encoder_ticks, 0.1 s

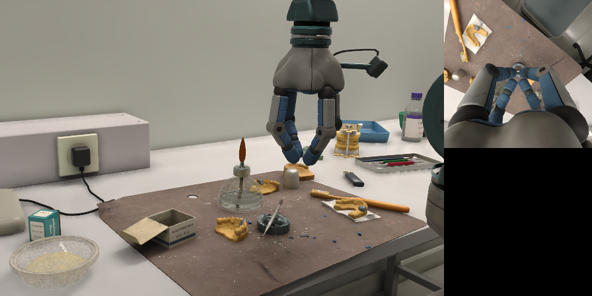R joints 33 -38 -9 127 0 62 -77, 464 -71 136, 0 0 -100, 15 99 0, 14, tips 0 -17 157, 17 0 158, 0 17 157, -17 0 157. Torso joints 485. Camera -47 422 311, 81 -54 -24, -55 -83 2
2425,1619,1948,3493,2051,2749,1171,14,0,-17,157,17,0,158,0,17,157,-17,0,157,485

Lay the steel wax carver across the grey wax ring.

done
